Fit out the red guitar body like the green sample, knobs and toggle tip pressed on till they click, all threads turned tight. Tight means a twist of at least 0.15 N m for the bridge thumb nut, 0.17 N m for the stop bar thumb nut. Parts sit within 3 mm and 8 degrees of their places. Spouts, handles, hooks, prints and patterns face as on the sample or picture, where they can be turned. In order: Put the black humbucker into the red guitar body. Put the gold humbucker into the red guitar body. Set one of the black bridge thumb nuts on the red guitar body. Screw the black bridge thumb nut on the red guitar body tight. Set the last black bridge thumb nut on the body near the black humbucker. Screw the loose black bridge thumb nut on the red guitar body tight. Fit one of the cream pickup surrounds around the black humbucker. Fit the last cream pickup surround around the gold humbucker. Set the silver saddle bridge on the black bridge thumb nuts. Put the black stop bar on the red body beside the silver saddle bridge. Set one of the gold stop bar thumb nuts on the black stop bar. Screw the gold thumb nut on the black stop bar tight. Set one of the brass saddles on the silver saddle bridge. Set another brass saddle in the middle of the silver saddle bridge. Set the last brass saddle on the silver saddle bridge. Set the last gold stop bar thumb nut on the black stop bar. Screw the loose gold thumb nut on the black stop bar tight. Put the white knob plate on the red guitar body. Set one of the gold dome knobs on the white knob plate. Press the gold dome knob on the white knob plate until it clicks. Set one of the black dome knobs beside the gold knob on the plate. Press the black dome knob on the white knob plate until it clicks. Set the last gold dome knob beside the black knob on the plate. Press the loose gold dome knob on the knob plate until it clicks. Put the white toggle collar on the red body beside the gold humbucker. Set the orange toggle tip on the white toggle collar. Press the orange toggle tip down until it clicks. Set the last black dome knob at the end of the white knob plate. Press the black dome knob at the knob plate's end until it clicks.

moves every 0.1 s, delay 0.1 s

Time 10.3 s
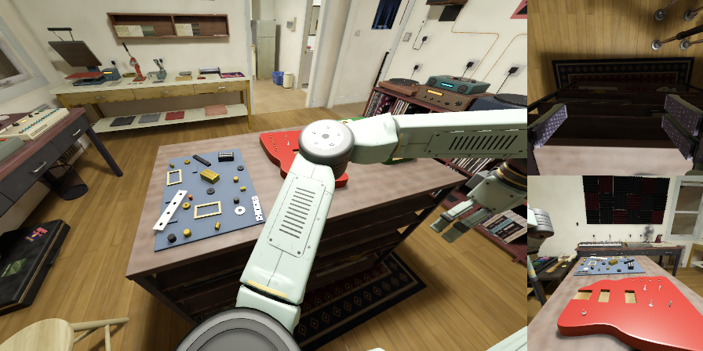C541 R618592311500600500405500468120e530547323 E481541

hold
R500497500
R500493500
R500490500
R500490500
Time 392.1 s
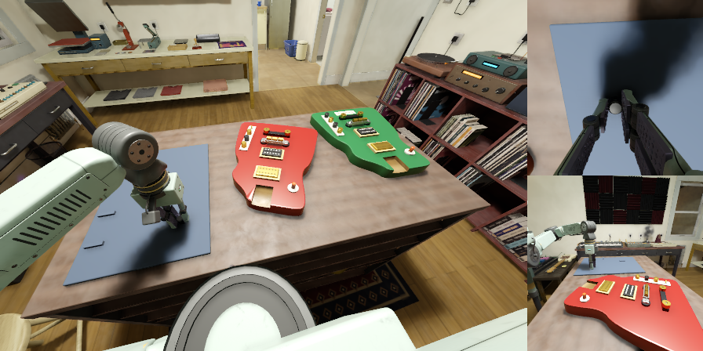C548 R443608310500600500402500482017e411559227 E486548

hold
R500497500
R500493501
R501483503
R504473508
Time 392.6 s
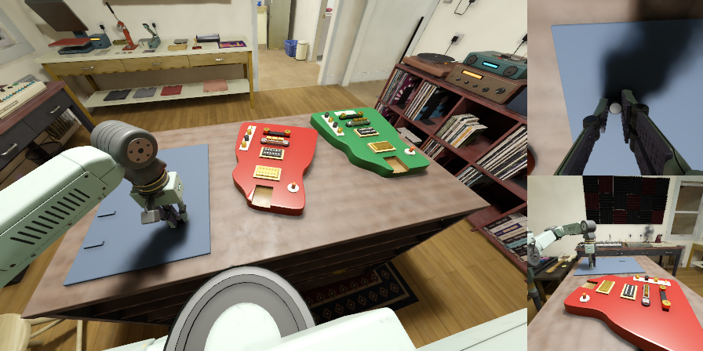C548 R443607310500600500402500482017e411558227 E486548

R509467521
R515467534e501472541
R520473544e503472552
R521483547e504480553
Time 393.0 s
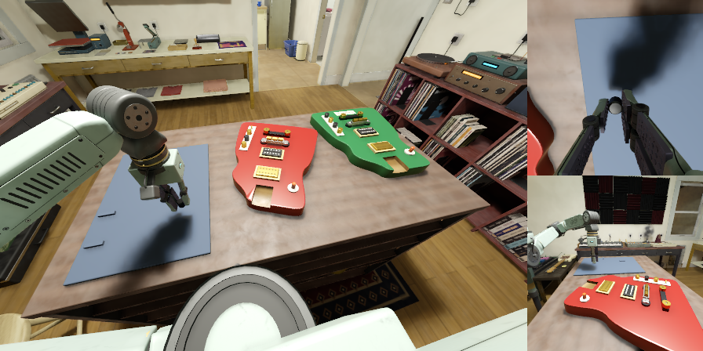C548 R447595319500600500402500482018e411550237 E486548

R522492549e506486554
R522498549e508490553
R521501548e510493550
R521500549e513495551
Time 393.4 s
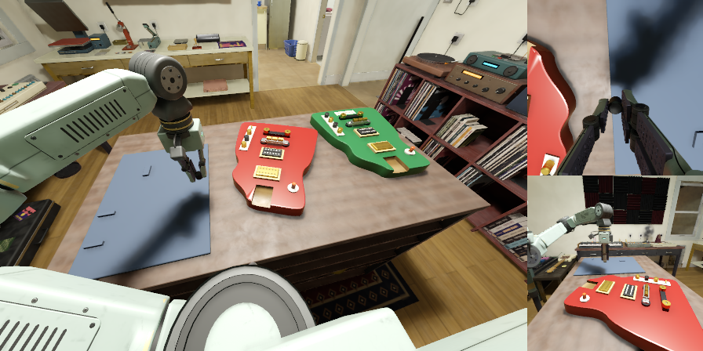C548 R456590338500600499402500483018e414543260 E486548

R521501548e516497549
R522501549e519498548
R522501549
R522500550
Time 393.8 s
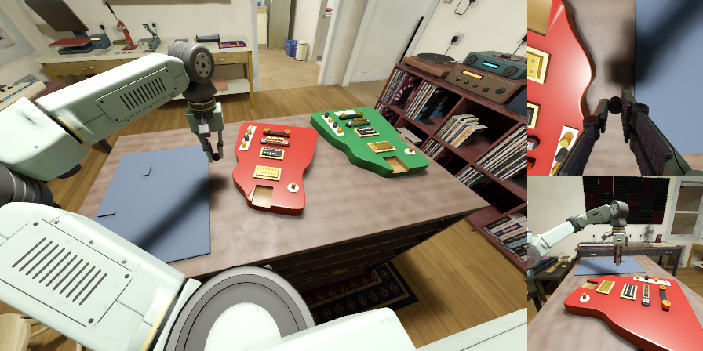C548 R465590358500600499402500482017e421541281 E486548

R521501548
R521501548
R520501549
R520501549
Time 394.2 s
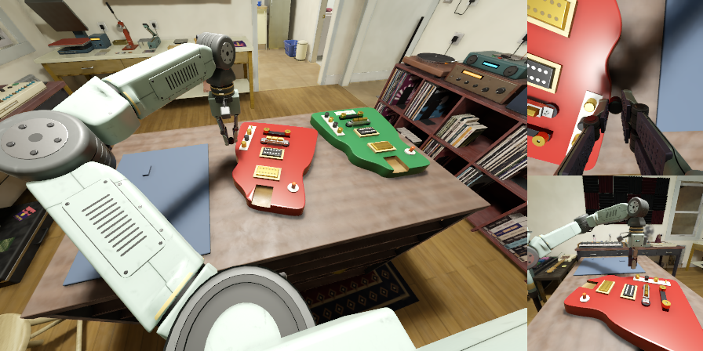C548 R474590379500600499402500482017e432542300 E486548

R521501549
R521501549501501500500
R519502546
R517502541
